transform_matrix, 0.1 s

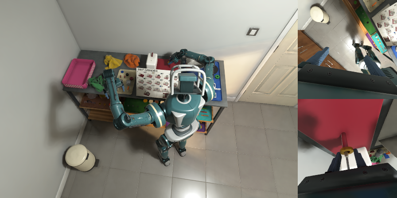R 640 -293 141, 42 45 -79, -73 68 0, 39. L 295 393 518, 0 0 -100, 0 -100 0, 110. Base. Camera -458 485 1578, 48 -22 -85, -48 -88 -4
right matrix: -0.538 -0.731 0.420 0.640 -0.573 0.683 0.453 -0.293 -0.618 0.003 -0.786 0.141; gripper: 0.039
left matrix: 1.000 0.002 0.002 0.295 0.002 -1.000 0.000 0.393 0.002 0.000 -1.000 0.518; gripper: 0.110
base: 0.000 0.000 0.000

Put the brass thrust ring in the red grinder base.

right matrix: -0.538 -0.731 0.421 0.640 -0.573 0.683 0.453 -0.293 -0.618 0.002 -0.786 0.121; gripper: 0.000
left matrix: 1.000 0.002 0.002 0.294 0.002 -1.000 0.000 0.393 0.002 0.000 -1.000 0.518
